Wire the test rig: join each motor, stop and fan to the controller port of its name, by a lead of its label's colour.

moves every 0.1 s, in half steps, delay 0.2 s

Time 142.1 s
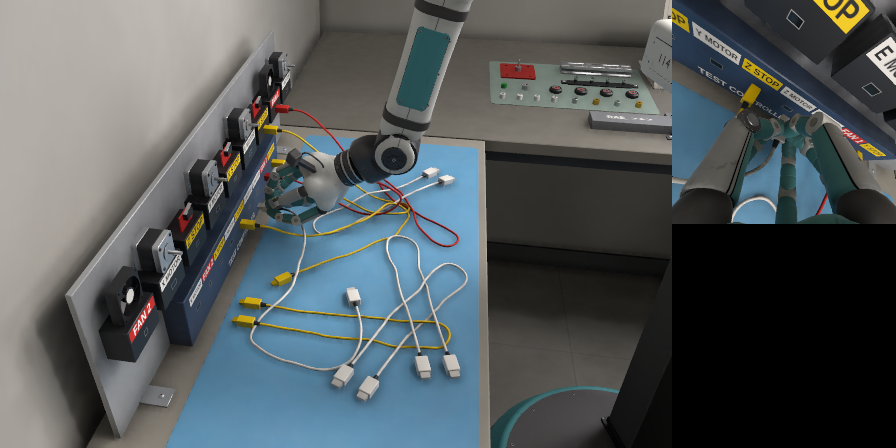C536 R470656483416552514532527591007t500491642i507498641m506508643r497515644l489488644e556527468

hold
hold
R500498500
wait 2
R494498501
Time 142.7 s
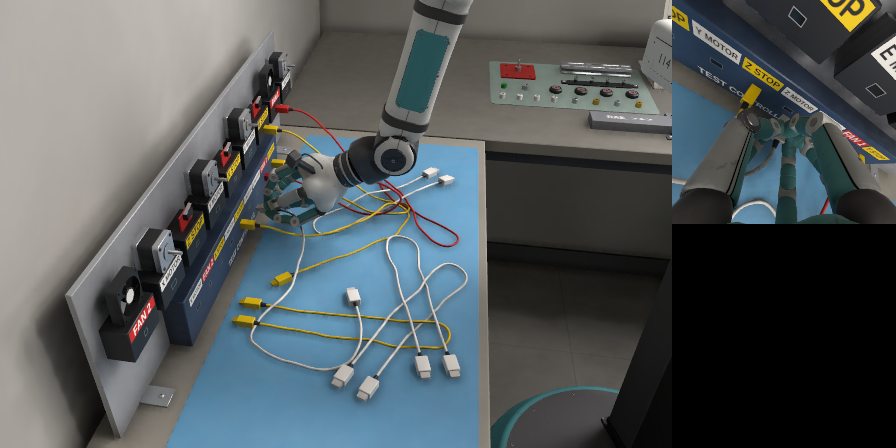C536 R470657483415552513531527591007t500491642i507498641m506508643r497515644l489488644e556528468

R488496503498500500500
R488498503
R492498501
R494498501l521518481
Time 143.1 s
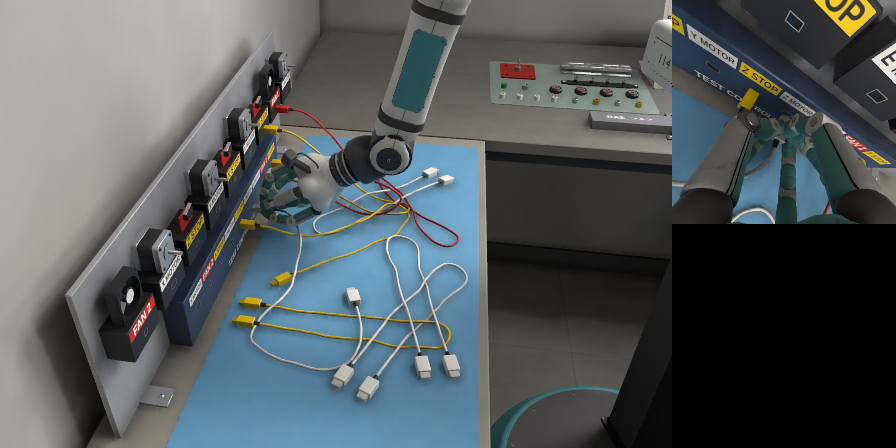C536 R468656483416552513531528591006t500491642i507498641m505508643r497515644l491488643e556528469

R494498501
R494498501l522518481
R492498501
hold
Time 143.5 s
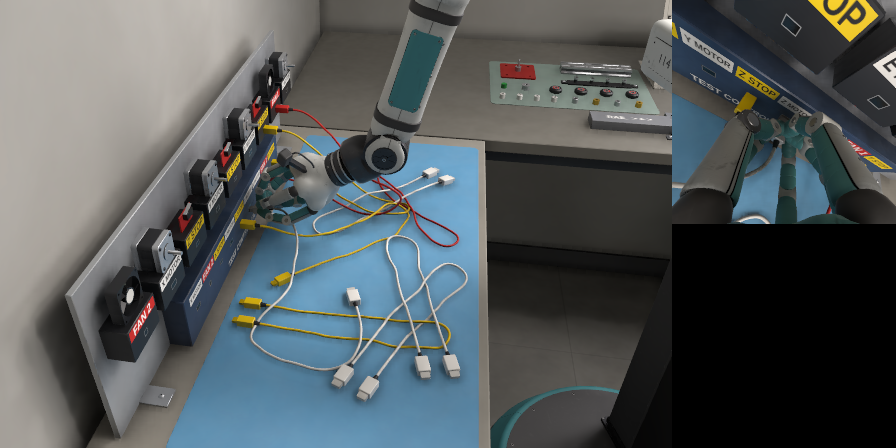C536 R467656483416552513531528591006t500491642i507498641m505507642r497515644l490488644e556529468

hold
R494498501
Rt500516488i478507482m485479479r513471476l525519477
R492498501t500517488i478507481m485478478r514470475l526520476
R490498503
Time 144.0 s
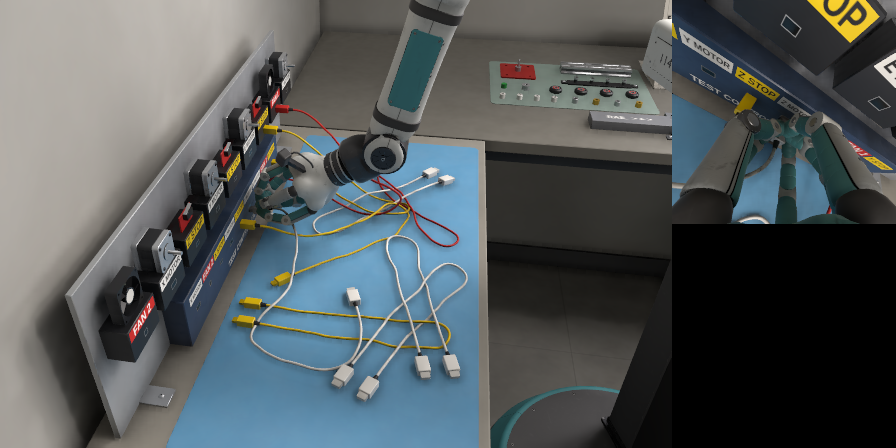C536 R467657483416552513531528591006t500491642i507498641m505507642r497515644l490488644e556529468

R490498503
R488498503
R488498503i477507481m485478478
R488498503
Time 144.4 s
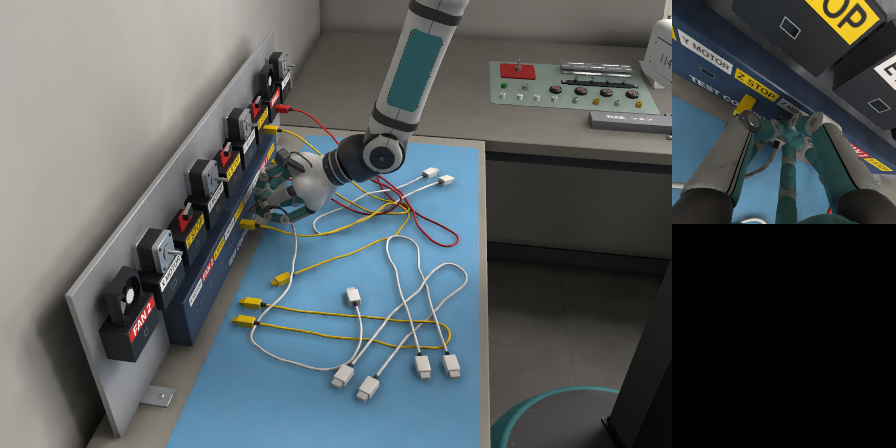C536 R466656483416553513531528591005t500492642i507498640m504507642r497515644l491488643e556529468

hold
R492498503
hold
hold
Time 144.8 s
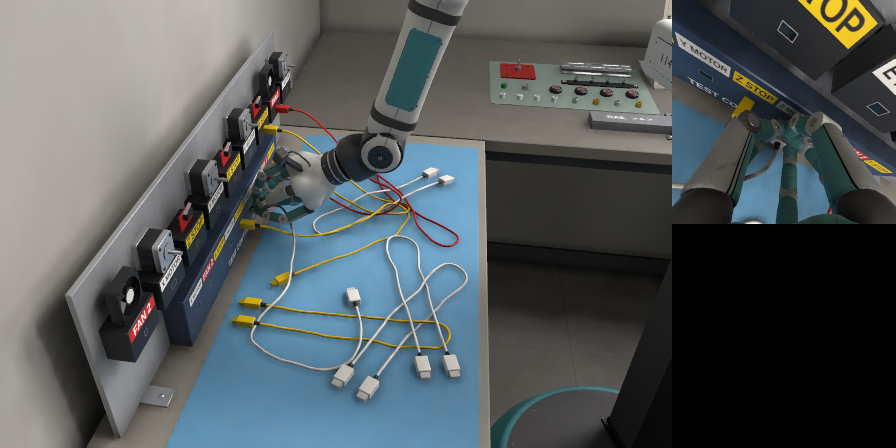C536 R465656483416552513531528591005t500492642i507498641m504507642r499515643l491488643e556529468

hold
hold
hold
hold
